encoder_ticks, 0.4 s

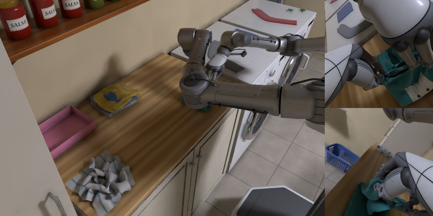R joints 47 37 -43 111 86 -61 -27, 566 11 117, -1 28 -96, -3 96 28, 0, tips 18 48 131, 26 61 135, 7 60 134, -11 55 132. L joints 71 29 -59 84 83 -78 -24, 674 14 117, -1 27 -96, -3 96 27, 0, tips 19 -51 131, 26 -63 136, 5 -60 135, -11 -55 131. Torso joints 769. Base. Camera 54 969 915, 49 -56 -67, -76 -65 0
2582,2468,1554,3308,3028,1351,1737,0,18,48,131,26,61,135,7,60,134,-11,55,132,2854,2381,1372,3005,2995,1160,1770,0,19,-51,131,26,-63,136,5,-60,135,-11,-55,131,769,0,0,2048

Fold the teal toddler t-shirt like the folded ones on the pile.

2542,2490,1577,3299,3069,1364,1672,0,21,77,116,21,39,126,6,49,130,-11,54,132,2862,2336,1350,2967,2971,1163,1780,0,22,-79,115,21,-38,125,6,-49,129,-11,-55,131,769,0,0,2048
